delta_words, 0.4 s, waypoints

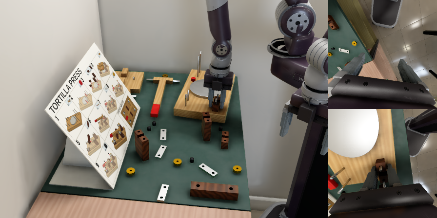R 184 686 1058, 0 100 0, 96 0 -27, 30. L 342 546 676, 0 100 0, 73 0 -68, 94. Base. Camera 1602, 0 56 83, 100 1 0

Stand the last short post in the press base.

R up 6 close 2 L right 0 tipaway 0 B500500500
